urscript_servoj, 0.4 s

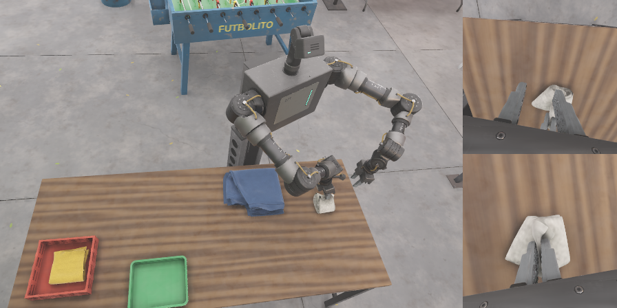R joints 71 -6 -109 88 -61 -40 108, 459 85 883, 36 19 -92, 89 -37 27, 7. L joints 84 34 -104 100 -69 -1 29, 488 221 960, -8 -12 -99, 82 -58 1, 39. Torso joints 868. Base. Camera 717 -806 2239, -44 36 -82, 55 83 8
servoj([1.2378, -0.1112, -1.9014, 1.5286, -1.0587, -0.6907, 1.8898]) # right
rq_move(239) # right
servoj([1.4654, 0.5976, -1.8137, 1.7433, -1.2126, -0.0169, 0.5136]) # left
rq_move(164) # left
set_torso([0.868])
set_base([0.000, 0.000, 0.0000])

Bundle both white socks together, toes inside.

servoj([1.2046, -0.1376, -1.9278, 1.5217, -1.0561, -0.7520, 1.9066]) # right
rq_move(238) # right
servoj([1.4650, 0.5976, -1.8138, 1.7426, -1.2122, -0.0168, 0.5128]) # left
set_base([0.000, 0.000, 0.0004])
